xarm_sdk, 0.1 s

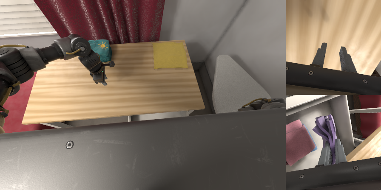R 193 -84 878, 11 57 -81, 8 81 58, 10. L 523 190 941, 3 -7 -100, -100 0 -3, 32. Base. Camera 109 -5 1615, 40 -4 -91, -9 -100 0
right.set_servo_cartesian([192.5, -83.9, 877.5, 144.3, 2.7, 172.7])
right.set_gripper_position(76)
left.set_servo_cartesian([522.9, 190.3, 941.2, -178.2, -3.9, -90.0])
left.set_gripper_position(244)
base.move(0.0, 0.0, 0.0)

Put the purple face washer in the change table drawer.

right.set_servo_cartesian([193.1, -92.3, 866.5, 144.8, 3.2, 176.9])
right.set_gripper_position(41)
base.move(0.1, 0.0, 0.0)
